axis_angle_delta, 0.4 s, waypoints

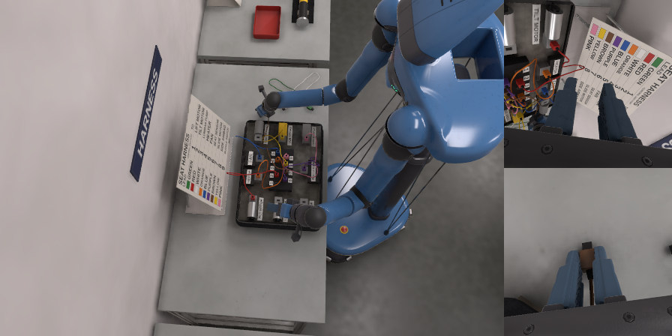R 546 -269 31, 27 -28 -92, -79 -61 -4, 17. L 483 333 352, 62 -38 -68, 76 8 65, 28. Base. Camera 480 888 1986, 5 -40 -91, -100 -2 -4

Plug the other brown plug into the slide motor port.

right position: -1.9 4.4 13.1; rotation: 0.80 -0.38 -0.47 12.0; gripper: 0.0
left position: 0.0 0.0 0.0
base: 0.0 0.0 0.0
